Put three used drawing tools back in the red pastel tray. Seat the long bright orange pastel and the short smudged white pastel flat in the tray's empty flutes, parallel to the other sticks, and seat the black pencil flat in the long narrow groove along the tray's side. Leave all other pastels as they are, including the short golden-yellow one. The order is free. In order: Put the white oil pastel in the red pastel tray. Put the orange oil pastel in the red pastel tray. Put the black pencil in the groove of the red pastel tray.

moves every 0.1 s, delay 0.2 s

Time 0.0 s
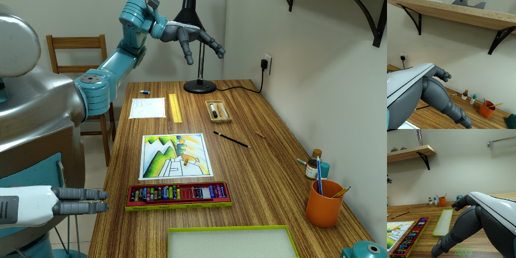C528 R451587352524561576597483483096t515488623i521606624m504606625e370617301 L509561468557558441427503432096t515512623i521394624m504394625e445576536

hold
Lm500502500
Li498500500m500519499
Li496500500m500544485
Li495500500m501556462
Li496500500m502544456
Lm502520467
Lm501505485
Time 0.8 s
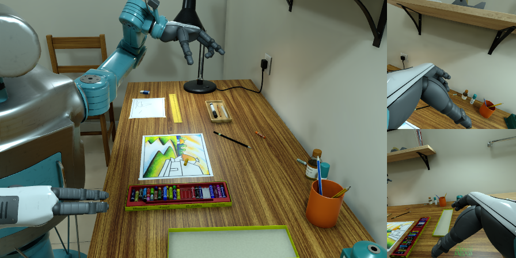C528 R451588352524561576597483483096t515488623i521606624m504606625e370617301 L509561468557558442427503432077t515512623i517395624m505445602e445576535

Lm500502493
Lm500500495
R500497500 L499498500m500500496e496496501
R499491501e496489500 L499491501e491487503
R498483502e493479502 L498483502e488477504
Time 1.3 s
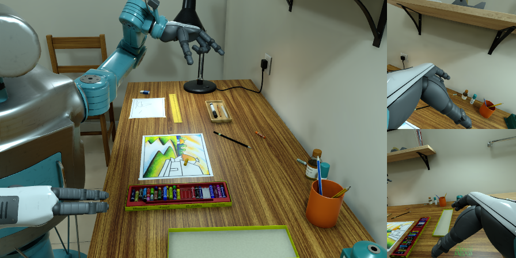C528 R451587352523561576597483483096t515488623i521606624m504606625e370617301 L509561468557558442427503432072t515512623i516395624m506457576e445576535

R498477501499500499500e493473503 L498478502499500499500e490471505
R499473500e495471504 L499474501e493468504
R500475500e495472504 L500474500e496469503
R500478500e495475504 L500477500e498472503
R500480500e495477505 L500480500e499475503
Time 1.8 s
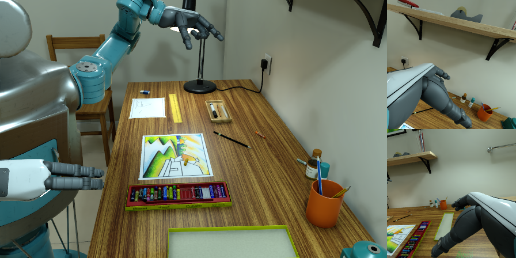C528 R450576352524561576597482484096t515488623i521606624m504606625e367606302 L508549469557557441427503432072t515512623i516395624m506456574e440564537

R500481500e495478505 L500481500e499475503
R501480500e495477505 L500481499e500474503
R501479500e496476505 L501479499e501473502
R501480499e496476505 L501479499e501473502
R501482499e495477505 L501481499e501474502
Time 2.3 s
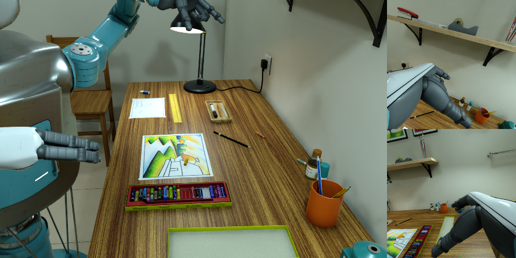C528 R450565352524561576597482484096t515488623i521606624m504606625e365593305 L508538468557557441427503432072t515512623i516395624m506456574e440549539

R501486499e494479505 L501485499501500501500e500476503
R501492499501500501500e494486504 L502492499e500482502
hold
hold
R500500500
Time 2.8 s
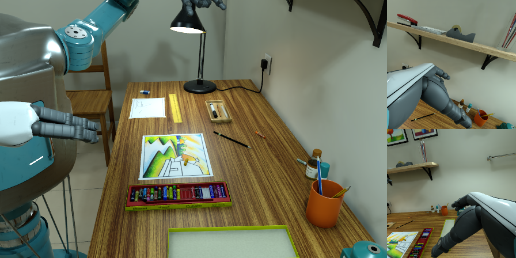C528 R451557352523560576597483484096t515488623i521606624m504606625e362581308 L508530468557558442427503432072t515512623i516395624m506456574e440536540

hold
hold
L511505494502500500500t500495501i500510501
L524511487504501500500t500490501i500515501
L535517482504501500500t500489501i500516497
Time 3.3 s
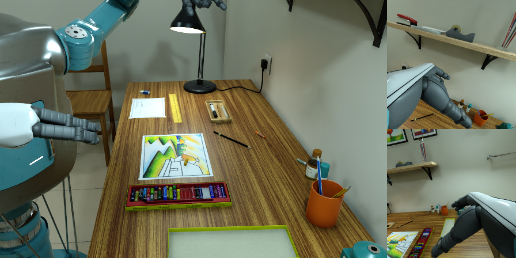C528 R451558352523560576597483483096t515488623i521606624m504606625e362581308 L509531468557558442427503432072t515512623i516395624m506456574e440536540

L540521481504500500500t500488500i500513490
L541524481504500500500t500489495i500513483
L542526483503501500500t500488488i501511486
L542528487501501501500t501488483i501510492
L542529490500500501500t500491486i501510498
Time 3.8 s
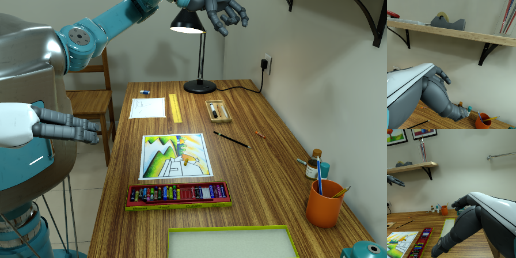C528 R451558352523560576597483483096t515488623i521606624m504606625e362581308 L529542459555563446426508433041t515494623i516421612m506456574e457537533

L541531494500499501500t501489492i501505500
L540533498501499501500t501489497i501505500
L538534502501499502500t501489499i500504500
L537536505500499502500t500500499i500503499
L535538509501499502500t500496498i501509496m500500497
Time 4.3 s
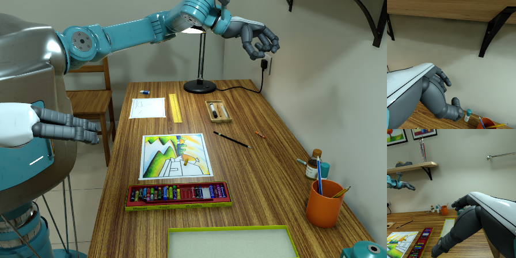C528 R451558352523560576597483483096t515488623i521606624m504606625e362581308 L551559455553566447426506433019t517478607i517431608m506456574e472553525

L532538512501498502500t500502500i500501500m500501500
L530540513501498503500t500498501i500500501m500500501
L528541515502499503500t500498501m500500502
L525542516503499503500t500494499i501506498m500499499
L522542517502499503500t501499500i500499500m500499500
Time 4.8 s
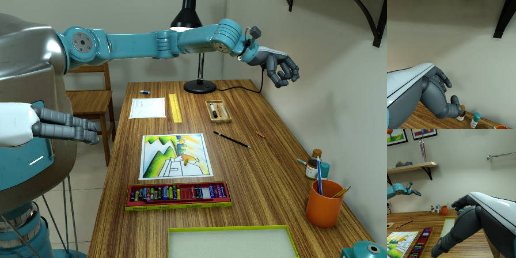C528 R451558352523560576597483483096t515488623i521606624m504606625e362581308 L569580461551570449427503432014t517475606i518435608m506457574e476566520

L520544518502500503500t501499500i500499500m500500501
L518546518503500503500m500500501
L514546517503500503500
L511547516503501504500
L509548516504501504500
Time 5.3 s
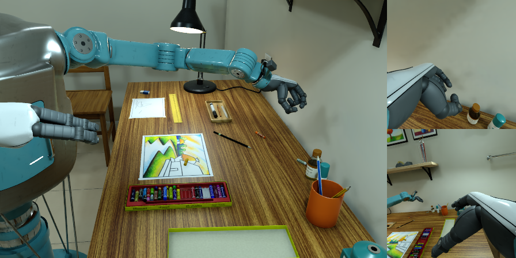C528 R451558352523560576597483483096t515488623i521606624m504606625e362581308 L580605471546575453427502432011t518471606i518435607m506456574e477575516

L507549515504501504500
L504548513503502503500
L502545511502502503500
L501536509502501503500
L501524506502501502500e502505493
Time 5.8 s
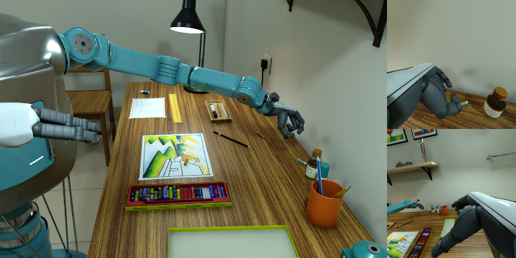C528 R451558352523560576597483483096t515488623i521606624m504606625e362581308 L583631479539581456425501434011t518471606i518434607m506456574e478584511

L500512503
hold
L500500500
L500500500
L501501499
L507508492
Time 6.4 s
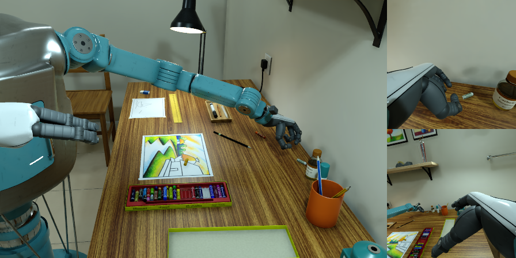C528 R451558352523560576597483483096t515488623i521606624m504606625e362581308 L583640481536583457424500435011t518471606i518434607m506456574e478588507

L514515484
L514517482
L511515486
L507513491
L505512494
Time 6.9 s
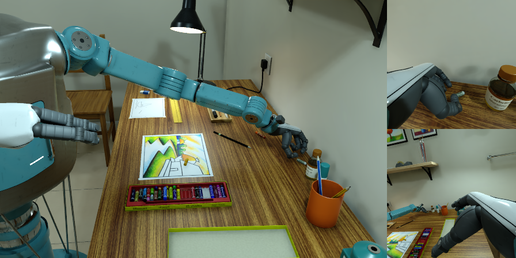C528 R451558352523560576597484483096t515488623i521606624m504606625e362581308 L588646475536583457424500435011t518471606i518434607m506456574e481591497

L502508497
hold
R500500500
hold
L501500500
hold
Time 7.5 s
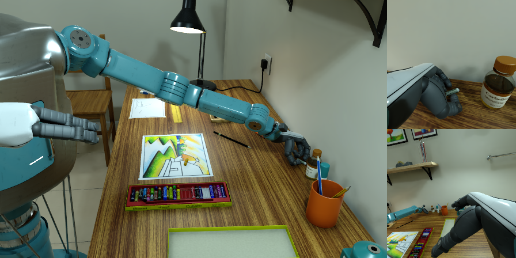C528 R451557352523560576597483483096t515488623i521606624m504606625e362581308 L590650473536583457424500435011t518471606i518434607m506456574e484593490

L500501500
L500503501
L500504501
L500504500
L500500500t499500500
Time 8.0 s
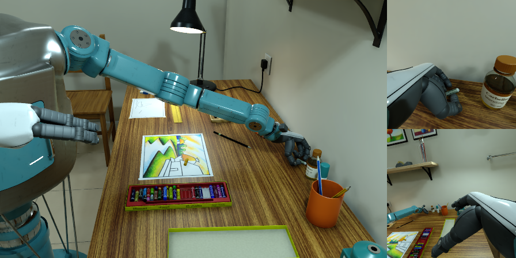C528 R451558352523560576597483483096t515488623i521606624m504606625e362581308 L590651473536583457424500435011t518471606i518435607m506456574e484593489

hold
Li499500501
hold
hold
hold
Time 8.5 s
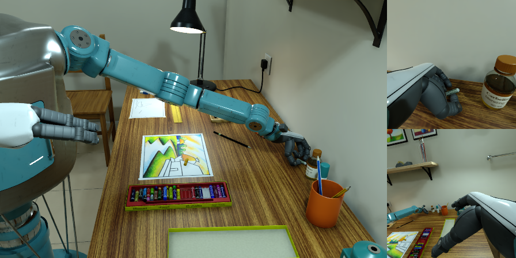C528 R451558352523560576597483483096t515488623i521606624m504606625e362581308 L590650473536583457424500435011t517471606i517434608m506456574e484593489

Lt500498500i500502500
Lt500495500i500505500
Li501505500
Li500505500
Li500505500
Lt500499500i500505500
L500501500t500498500i501505500
Lt500497500i501505500
